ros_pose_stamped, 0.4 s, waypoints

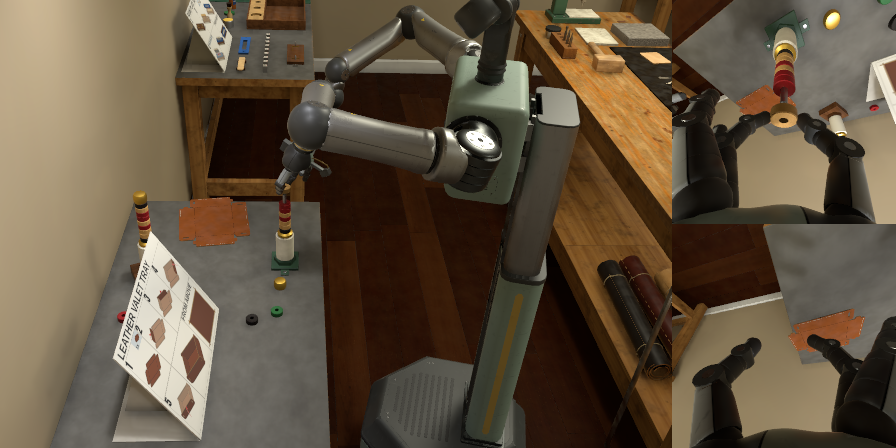R 587 -288 184, 41 4 -91, -9 100 0, 53, tips 0 -36 145, 23 103 129, 0 35 146, -23 101 131. L 546 20 271, 36 -9 -93, 26 96 1, 28, tips 0 23 144, 23 -78 145, 0 -22 146, -23 -78 146. Base. Camera 114 1545 1291, 15 -80 -59, -98 -21 4
right_pose: {position: {x: 0.5873, y: -0.2879, z: 0.1836}, orientation: {x: -0.046, y: 0.976, z: 0.009, w: 0.210}}
right_gripper: {position: 0.0535}
right_thumb: {thumb_x: 0.0000, thumb_y: -0.0362, thumb_z: 0.1447}
right_index: {index_x: 0.0230, index_y: 0.1029, index_z: 0.1290}
right_middle: {middle_x: 0.0000, middle_y: 0.0349, middle_z: 0.1460}
right_ring: {ring_x: -0.0230, ring_y: 0.1007, ring_z: 0.1309}
left_pose: {position: {x: 0.5464, y: 0.0202, z: 0.2706}, orientation: {x: 0.132, y: 0.973, z: -0.021, w: 0.189}}
left_gripper: {position: 0.0279}
left_thumb: {thumb_x: 0.0000, thumb_y: 0.0235, thumb_z: 0.1445}
left_index: {index_x: 0.0230, index_y: -0.0778, index_z: 0.1448}
left_middle: {middle_x: 0.0000, middle_y: -0.0222, middle_z: 0.1459}
left_ring: {ring_x: -0.0230, ring_y: -0.0779, ring_z: 0.1455}
base: {forward: 0.0000, left: 0.0000, turn_left: 0.000}

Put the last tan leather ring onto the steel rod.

right_pose: {position: {x: 0.5873, y: -0.2877, z: 0.1837}, orientation: {x: -0.046, y: 0.976, z: 0.009, w: 0.210}}
right_gripper: {position: 0.0545}
right_thumb: {thumb_x: 0.0000, thumb_y: -0.0362, thumb_z: 0.1446}
right_index: {index_x: 0.0230, index_y: 0.1028, index_z: 0.1291}
right_middle: {middle_x: 0.0000, middle_y: 0.0353, middle_z: 0.1461}
right_ring: {ring_x: -0.0230, ring_y: 0.1036, ring_z: 0.1290}
left_pose: {position: {x: 0.5465, y: 0.0198, z: 0.2683}, orientation: {x: 0.131, y: 0.973, z: -0.020, w: 0.189}}
left_gripper: {position: 0.0128}
left_thumb: {thumb_x: 0.0000, thumb_y: 0.0173, thumb_z: 0.1425}
left_index: {index_x: 0.0230, index_y: -0.0775, index_z: 0.1450}
left_middle: {middle_x: 0.0000, middle_y: -0.0124, middle_z: 0.1429}
left_ring: {ring_x: -0.0230, ring_y: -0.0782, ring_z: 0.1451}
base: {forward: 0.0000, left: 0.0001, turn_left: 0.000}
